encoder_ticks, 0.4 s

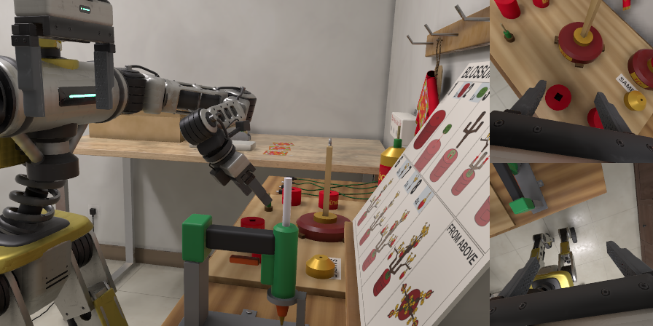R joints 125 60 -80 124 -51 111 -106, 275 -220 353, 0 0 -100, 0 -100 0, 110. L joints 79 51 -96 140 44 -115 130, 363 252 128, 46 47 -75, 72 -69 1, 80. Torso joints 414. Base. Camera 643 -654 392, -31 93 -20, 95 33 2
3467,2727,1141,3458,1470,3312,837,110,2950,2629,960,3645,2553,740,3531,80,414,0,0,2048

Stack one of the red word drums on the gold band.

3467,2727,1141,3458,1471,3312,837,110,2984,2594,863,3623,2597,738,3686,80,414,0,0,2048
